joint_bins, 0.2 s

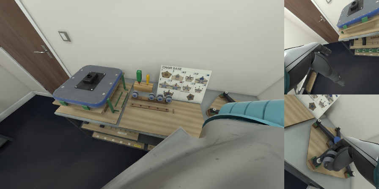R joints -50 20 87 60 85 -58 -63, -157 -712 146, -4 -4 -100, 70 -71 0, 40, tips 15 20 124, 21 75 125, 4 75 125. L joints -8 54 30 129 58 -88 17, 366 421 349, 0 0 -100, -100 0 0, 96, tips 15 12 123, 21 -106 124, 4 -106 125. Torso joints 444. Base. Head -34 48. Camera 95 -44 719, 55 -37 -74, -56 -83 0

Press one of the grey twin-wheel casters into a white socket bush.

128 128 128 128 128 128 128 68 128 128 128 128 128 128 128 128 128 128 128 128 128 128 128 128 255 128 128 128 128 128 128 128 128 128 128 128 128 128 128 128
